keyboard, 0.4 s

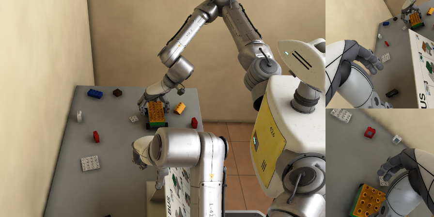R 23 983 1094, 7 100 1, -100 7 1, 79, tips 11 3 134, 25 101 135, 6 97 135, -11 44 71. L 13 706 558, 0 100 -1, 48 0 -88, 67, tips 12 -9 134, 25 -92 136, 7 -92 135, -11 -43 71. Base. Camera 1076, 4 66 75, 100 -6 0

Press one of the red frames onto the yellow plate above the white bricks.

R> a58 f2 s23 e16 j1 x23 thumb 1 7 0 index 0 -14 0 middle 0 -8 0 L> x1
